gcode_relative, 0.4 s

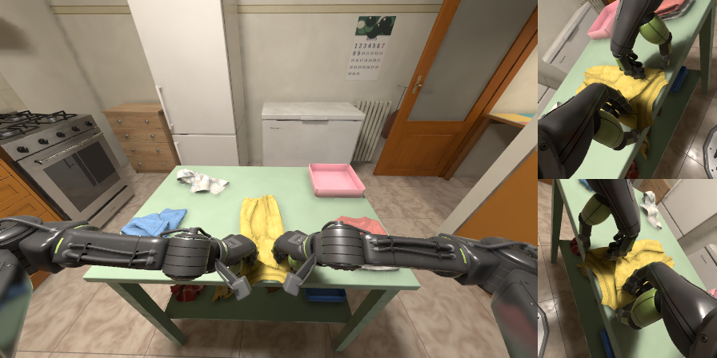R 369 -39 837, 1 1 -100, 75 66 1, 35, tips 15 22 124, 21 71 125, 4 72 125, -12 72 122, -28 74 109. L 357 74 835, 0 0 -100, -84 54 0, 35, tips 15 -22 124, 21 -72 125, 4 -72 125, -12 -71 122, -27 -74 110. Base. Camera 109 2 1312, 81 2 -58, 2 -100 0

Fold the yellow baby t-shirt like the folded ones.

T1 G91 G1 X1.5 Y1.6 Z-14.2 A0.0 B0.1 C-1.6 S34.7
T2 G91 G1 X2.5 Y-2.1 Z-14.2 A0.0 B0.1 C1.4 S34.9
